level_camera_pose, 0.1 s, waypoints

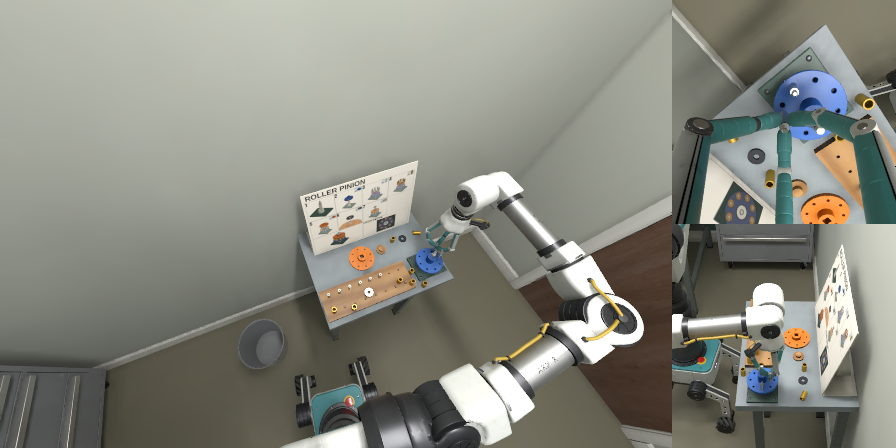R 357 815 404, 0 100 -1, -74 -1 -68, 6, tips 0 -8 199, 8 5 200, -9 6 199. Base. Camera 1723, 0 86 52, 100 1 0
R589704351500600499426499432006t500500500i500500500m500500500 B500500500

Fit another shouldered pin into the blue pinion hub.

R590708351500600501426501432000t500508497i489493495m511493496
